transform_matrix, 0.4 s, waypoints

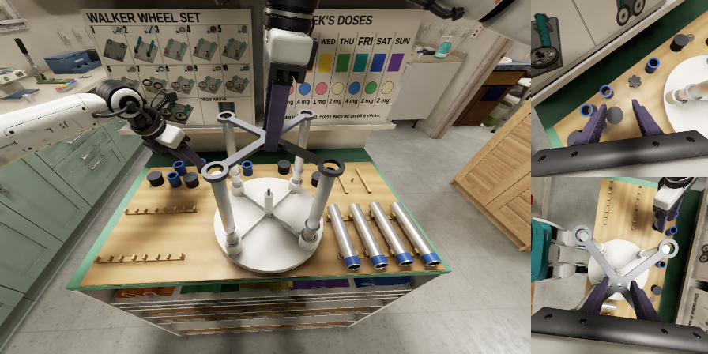R 470 -28 297, 0 12 -99, 100 1 0, 49. L 633 207 113, 37 -21 -91, -51 -86 0, 58. Base. Head -3 44. Camera 152 -4 493, 72 -3 -69, -5 -100 0
right matrix: -0.013 1.000 0.001 0.470 0.993 0.013 0.117 -0.028 0.117 0.002 -0.993 0.297; gripper: 0.049
left matrix: 0.778 -0.510 0.367 0.633 -0.462 -0.860 -0.215 0.207 0.425 -0.002 -0.905 0.113; gripper: 0.058
base: 0.000 0.000 0.000
head: -0.048 0.766

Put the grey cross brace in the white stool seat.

right matrix: -0.013 1.000 0.000 0.470 0.993 0.013 0.117 -0.028 0.117 0.002 -0.993 0.186; gripper: 0.040
left matrix: 0.778 -0.510 0.367 0.632 -0.462 -0.860 -0.215 0.207 0.425 -0.002 -0.905 0.113
head: -0.050 0.763
